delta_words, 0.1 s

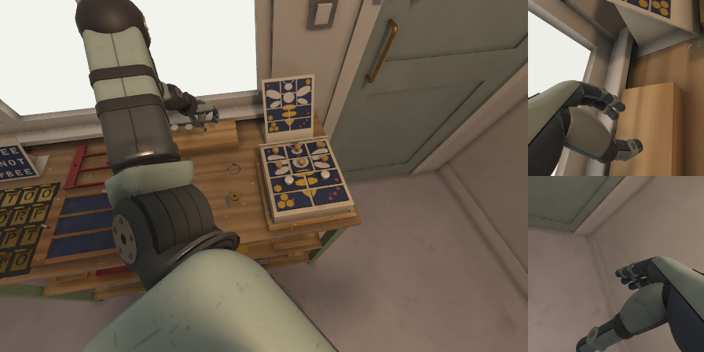R 519 356 -71, 0 100 0, 73 0 69, 81, tips 13 -10 103, 18 89 104, 3 90 105, -11 90 102. L -196 587 578, -2 100 1, -57 0 -82, 38, tips 13 -14 105, 20 -65 105, 5 -64 106, -8 -34 56. Base. Head 47 58. Camera 715, 0 85 52, 100 0 0

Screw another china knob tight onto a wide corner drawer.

R right 0 tipaway 0 L left 35 away 17 ccw 16 open 1t501500500i500500500m500500500r500500500 B500500500 E500500
